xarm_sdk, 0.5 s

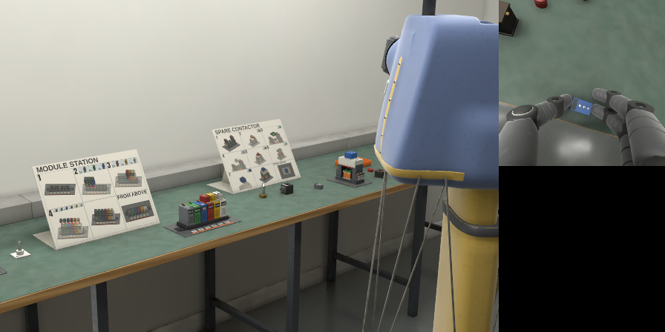R -224 -1132 27, 31 -36 -88, -51 -84 16, 34, tips 0 -29 176, 15 28 178, -15 27 178. Base. Camera 493 2040 853, 4 -97 -25, -100 -4 1
arm.set_servo_cartesian([-224.2, -1132.2, 27.1, 169.5, -26.3, -26.7])
arm.set_gripper_position(187)
arm.move_thumb(0.0, -28.6, 175.8)
arm.move_index(15.2, 27.9, 177.7)
arm.move_middle(-15.2, 27.0, 177.9)
base.move(0.0, 0.0, 0.0)

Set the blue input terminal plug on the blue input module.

arm.set_servo_cartesian([-225.7, -1132.8, 27.3, 169.0, -26.1, -26.6])
arm.set_gripper_position(0)
arm.move_thumb(0.0, 11.0, 158.5)
arm.move_index(15.2, -3.1, 167.2)
arm.move_middle(-15.2, -9.2, 162.9)
base.move(0.0, -0.1, 0.0)
